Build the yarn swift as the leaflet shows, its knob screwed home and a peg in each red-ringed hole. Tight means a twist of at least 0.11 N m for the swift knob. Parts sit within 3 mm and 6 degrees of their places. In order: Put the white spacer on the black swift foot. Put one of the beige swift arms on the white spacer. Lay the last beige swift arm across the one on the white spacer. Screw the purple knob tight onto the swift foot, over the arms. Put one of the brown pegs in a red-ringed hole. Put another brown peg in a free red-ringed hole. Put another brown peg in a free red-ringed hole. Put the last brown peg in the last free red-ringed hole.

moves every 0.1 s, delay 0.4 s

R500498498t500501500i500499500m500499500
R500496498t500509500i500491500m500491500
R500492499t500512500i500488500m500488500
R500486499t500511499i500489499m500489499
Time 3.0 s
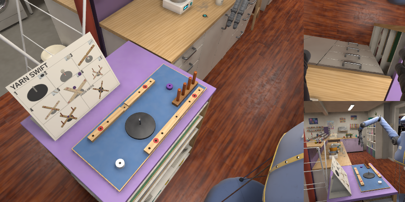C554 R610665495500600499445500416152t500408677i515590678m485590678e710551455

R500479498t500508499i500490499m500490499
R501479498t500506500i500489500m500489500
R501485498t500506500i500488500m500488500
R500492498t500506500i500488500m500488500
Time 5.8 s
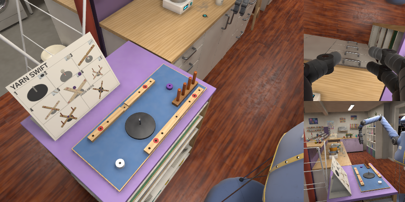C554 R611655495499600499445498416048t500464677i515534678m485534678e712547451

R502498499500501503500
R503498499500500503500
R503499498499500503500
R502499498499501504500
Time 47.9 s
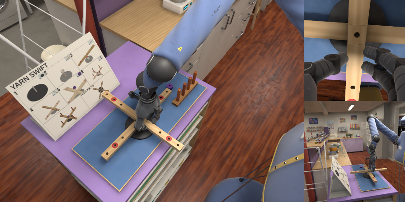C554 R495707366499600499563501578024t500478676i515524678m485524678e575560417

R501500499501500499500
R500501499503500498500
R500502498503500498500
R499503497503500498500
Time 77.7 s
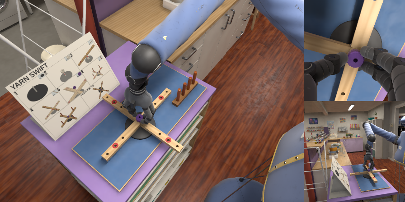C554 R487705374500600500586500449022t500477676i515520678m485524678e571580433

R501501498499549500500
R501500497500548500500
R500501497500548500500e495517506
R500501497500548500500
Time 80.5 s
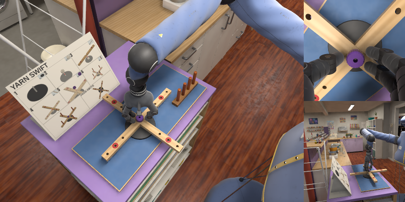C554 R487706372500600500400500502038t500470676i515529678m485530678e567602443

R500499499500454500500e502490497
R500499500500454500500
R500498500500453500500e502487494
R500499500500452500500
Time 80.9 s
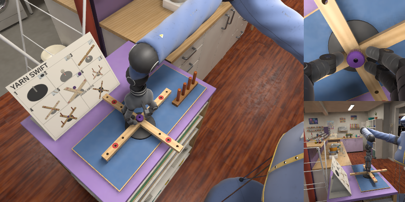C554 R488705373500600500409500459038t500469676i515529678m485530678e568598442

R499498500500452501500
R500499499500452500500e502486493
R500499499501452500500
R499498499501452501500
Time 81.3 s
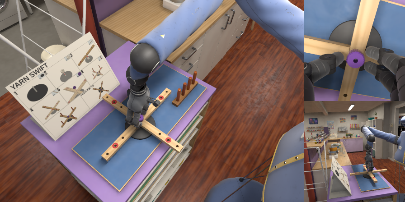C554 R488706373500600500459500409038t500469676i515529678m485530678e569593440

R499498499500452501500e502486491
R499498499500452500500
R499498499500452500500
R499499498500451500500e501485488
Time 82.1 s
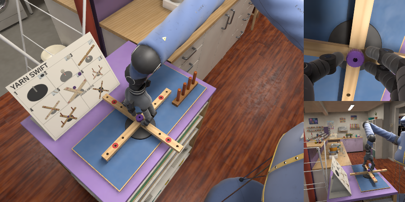C554 R487705374500600500588500453038t500469676i515529678m485530678e571579432

R500498497500450500500
R500499498500450500500e502484483
R501499498500450501500
R501499497500449501500
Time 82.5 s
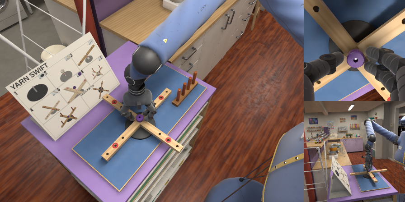C554 R486705373500600500597500526038t500469676i515529678m485530678e572571426

R501498497500449500500
R501498498500449500500e501485478
R501499498500450500500
R501498498500463501500
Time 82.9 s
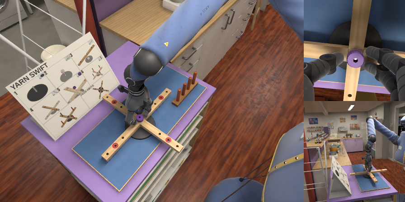C554 R486705373500600500551500586038t500469676i515529678m485530678e573563418

R501499499500484500500
hold
R500499499t500501500i500499500
Rt500505500i500495500m500496500
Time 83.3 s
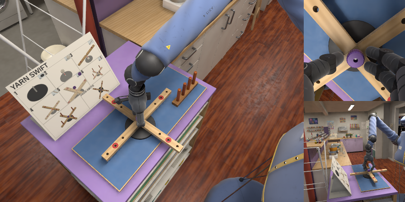C554 R486705372500600500474500597038t500469676i515529678m485530678e574556408

hold
Rt500505500i500495500m500496500
Rt500505500i500495500m500496500
Rt500505500i500495500m500495500
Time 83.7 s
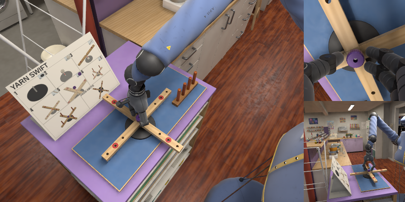C554 R486705372500600500461500592038t500470676i515529678m485530678e574555406

Rt500499500i500495500m500501500
Rt500501500i500499500m500499500
Rt500507497i500496498m500495498
Rt500512496i500493497m500491497
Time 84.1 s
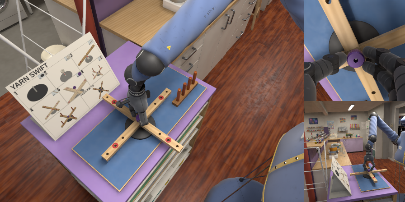C554 R486705372500600500461500592027t500475677i515523678m485526678e574554406

hold
R500499499500514500500t500510497e496514518
R500499499500535500500e495524531
R500499500500547500500i500493498
R500499500500550500500t500511496i500492497m500491497
R500499500500551500500t500513495i500491497m500490497
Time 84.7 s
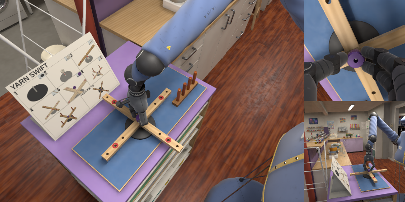C554 R486705372500600500461500592023t500477676i515521678m485525678e574555406

R500500500500551499500
R501500500500550499500t500513495e494518514
R501500500501549500500
R501500499501549500500
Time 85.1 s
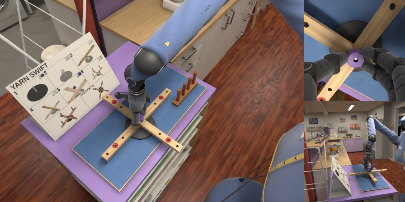C554 R486705373500600499524501597023t500477676i515521678m485525678e573564419

R502499499500548499500
R502500499500548499500e496519512
R502500499500548500500
R502500499500547500500
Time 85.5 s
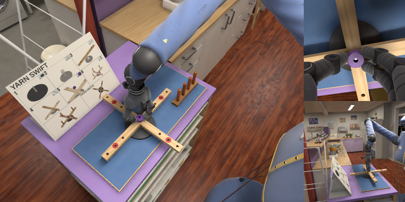C554 R486705373500600500585500552023t500477676i515520678m485524677e572571426

R502500498500544499500e496513506
R501500498500542499500e497506501
R502500498500543500500
R502500498500546500500e497516508
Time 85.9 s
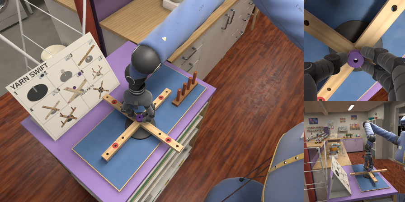C554 R486705374500600500598500480023t500477676i515520678m485524677e571579433

R501500498500548499500
R501500497500548499500e496517508
R501500497500548500500
R501500497500549500500e497517508
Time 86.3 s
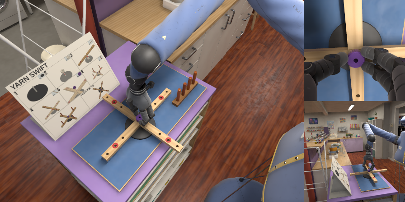C554 R487705374500600500563500423023t500477676i515520677m485524677e571584436

R500500497499548500500
R500500497500547500500
R500500497500546500500e496514503
R499501497500546500500
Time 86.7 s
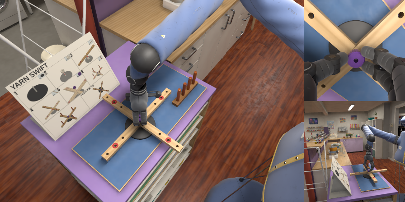C554 R488705374500600500494500400023t500478676i515520678m485524678e569591439

R499500497500546500500
R499500498500546500500e497514504
R499501498500544500500
R499501499500528500500
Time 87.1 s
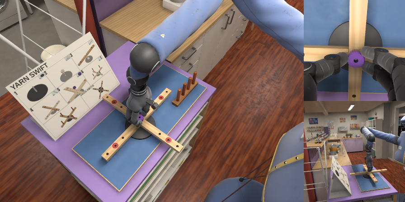C554 R488705373500600500429500430023t500478676i515521678m485524678e568597442

R499500499500510500500
hold
hold
Rt500507498i500495499m500494499
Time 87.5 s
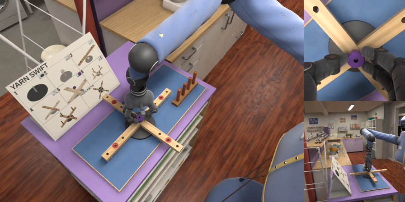C554 R488705372500600500400500493023t500478676i515521678m485524678e567603443

Rt500501500i500499500m500499500
Rt500499500i500501500m500501500
Rt500498500i500503500m500503500
Rt500497500i500504500m500504500
R500500499t500495500i500507500m500505500
Rt500495500m500502500
hold
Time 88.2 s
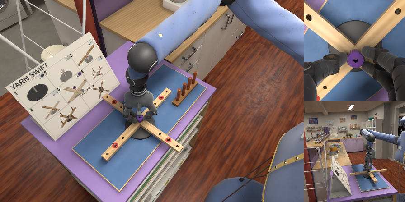C554 R487705372500600500400500502026t500476676i515522678m485525678e567604444

hold
hold
R501499499500491500500
R501499499500471500500e502492498
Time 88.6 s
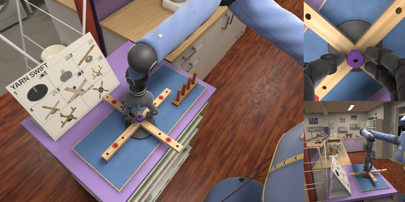C554 R487706373500600500400500502036t500470676i515528678m485530678e567604444

R501499500500457500500
R501498500501453501500
R500498499500452501500e502489497
R501499500500452500500
R500499500500452500500e502486494
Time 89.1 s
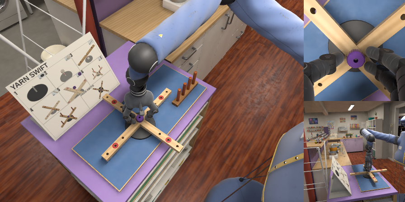C554 R487706373500600500402500481038t500469676i515529678m485529678e567602443

R500498500501452500500
R500498499501452500500
R499499499500452500500
R499499500500452500500e502487493
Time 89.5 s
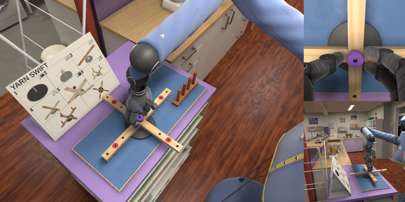C554 R488706373500600500440500420038t500469676i515529678m485529678e568596442

R499498500500452501500
R500498499500452501500
R500499499500452500500e501485490
R499499499501452500500
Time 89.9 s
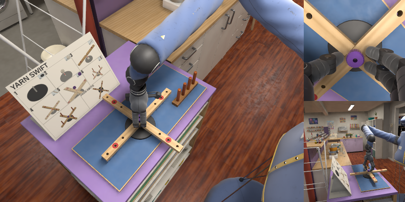C554 R487706373500600500511500401038t500469676i515529678m485529678e569590439

R498498498501452501500
R499498497500452500500e501486489
R499498498500452500500
R500498498500452501500
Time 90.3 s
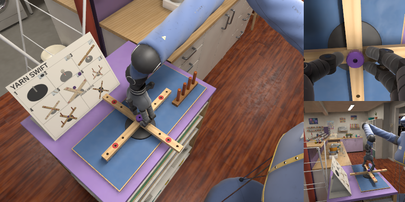C554 R487706374500600500575500434038t500469676i515529678m485529678e571582435

R500499498500452501500e502484486
R500498498500451500500
R500498497500450500500
R500499497500449501500
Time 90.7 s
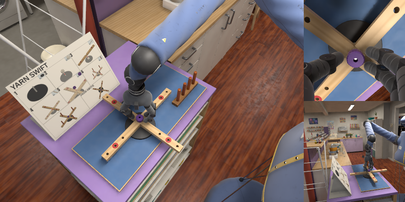C554 R486706373500600500600500503038t500469676i515529678m485529678e571575429

R501499498500449501500e502484481
R502499497500450500500
R501498497501450500500
R501498498500450501500
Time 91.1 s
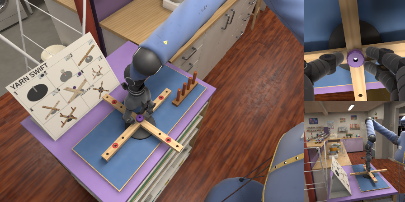C554 R486705373500600500570500572038t500469676i515529678m485529678e572567422

R501498498500461500500
R500498499500482500500
hold
hold
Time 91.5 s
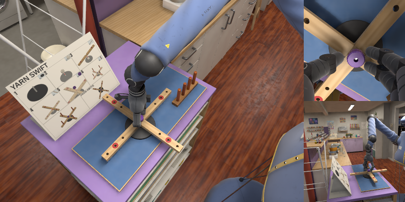C554 R486706373500600501499499600038t500469676i515529678m485529678e573559413

Rt500505500i500495500m500495500
hold
Rt500505500i500495500
Rt500505500i500495500m500499500
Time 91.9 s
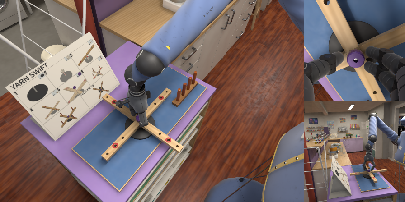C554 R486705372500600500464500593038t500469676i515529678m485529678e574556409

Rt500505500i500495500m500501500
Rt500499500i500495500
Rt500499500i500495500
Rt500505498i500498499m500496499
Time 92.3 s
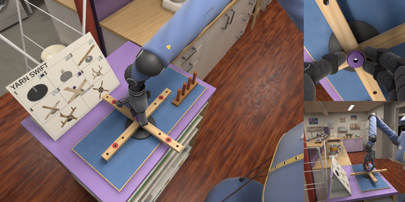C554 R486705372500600500464500593029t500474676i515525678m485526678e574556409

Rt500513496i500494497m500491498
Rt500513496i500494497
R501499499500511500500t500513496i500492498m500491498e496512514
R500499500500532500500i500491497m500490497e495523528
R500500501500547500500t500513495m500489496
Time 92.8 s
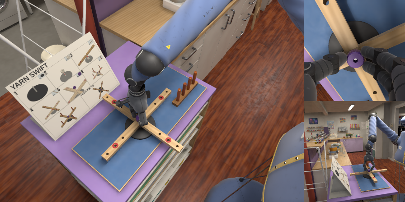C554 R486705372500600500464500593025t500476676i515520678m485526678e574556409

R500500501500551500500t500515494i500489496m500488496
R500500500500551500500t500518493i500488496m500486496
R501500500500551499500
R501500500500550499500e495519514
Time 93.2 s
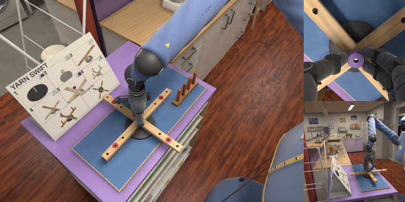C554 R486705372500600500496500600023t500478676i515520678m485525678e573561415

R502500499500549499500
R502500499501549500500
R502500499501549500500
R502500499500548499500e495519511
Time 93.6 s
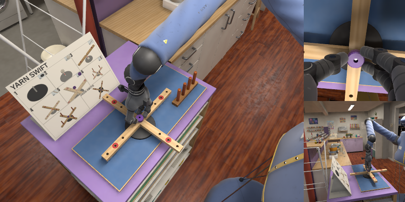C554 R486705373500600499568500573022t500478676i515519677m485525678e572570425

R502501499499546499500
R502500498500543500500e497512507
R502500498500542500500e497507502
R502501497500544499500
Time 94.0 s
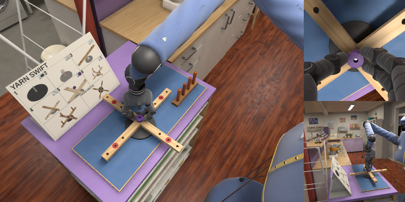C554 R486705374500600500600500507022t500478676i515519677m485525678e571577431

R502501497500547499500e496517507
R501501497500548500500
R501501497500548500500
R501501497500548500500e495518507
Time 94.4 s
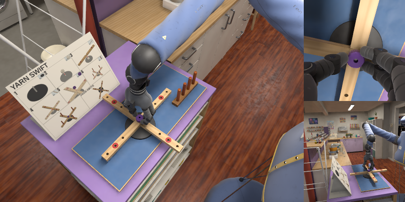C554 R487705374500600500582500442022t500478676i515519677m485525678e571582435

R501501497499549499500
R500501497499548500500e496517506
R500501497500547500500
R500501497500546500500
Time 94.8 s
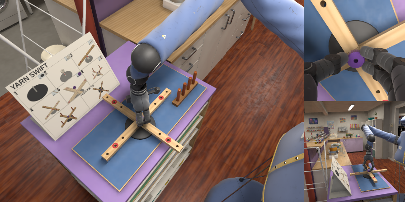C554 R488706374500600500521501402022t500478676i515519677m485525678e570589439

R499501497500546500500e496515504
R499501498500545500500e497510502
R499502498500540500500e500494496
R499501498500534500500e502477489
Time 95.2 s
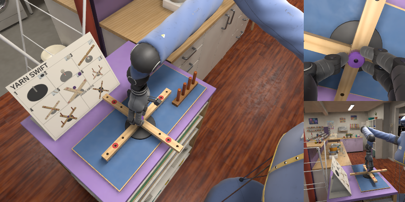C554 R488706373500600500450500413022t500478676i515519677m485525678e569595442

R498501498500528500500e503473487
R499501499499524500500e503478489
R499501500500522500500
R499501500500519501500i500493497m500485494e500502501
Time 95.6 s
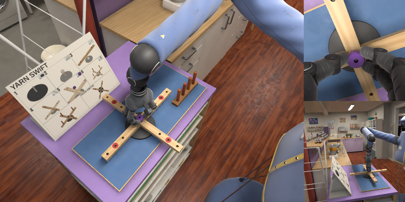C554 R488706372500600500408500461022t500478676i515519677m485525678e568597442

R499501501500511501500
R499501502500504500500
R499500502i500496499m500483495
hold
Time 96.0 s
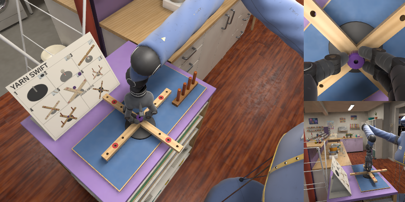C554 R488706372501600500400501495020t500478676i515515676m485526678e569588437

Rt500513495i500497499m500487496
Rt500504499i500499500m500496499
Rt500499500i500501500m500501500
Rt500498500i500502500m500502500
Rt500497500i500504500m500503500
Rt500496500i500505500m500504500
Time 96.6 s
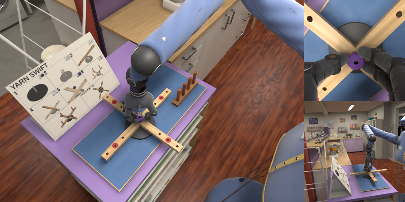C554 R488706371500600500400500501021t500478676i515515676m485527678e569588437

Rt500492500i500515502m500506500
Rt500494500i500519502m500503500
Ri500518502m500499500
Ri500506501
Ri500499501
hold
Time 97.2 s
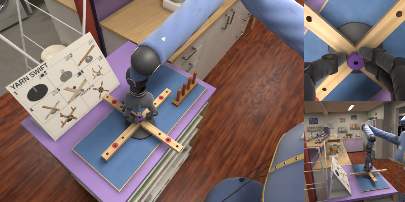C554 R487706372500600500400500501031t500472676i515519676m485531678e569588437

Ri500497500
hold
hold
R500493499t500505500i500495500m500496500
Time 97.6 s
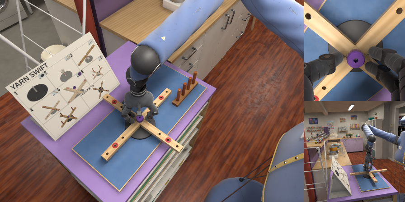C554 R487706373500600500400500502041t500468676i515533678m485531678e569588438

R501486499
R506478502500495500500i500495500m500496500
R511473507500489500500i500498500m500499500
R518475513500478500500t500507498i500494498m500495499e521478509
R523481516501467500500t500502500i500498500m500499500
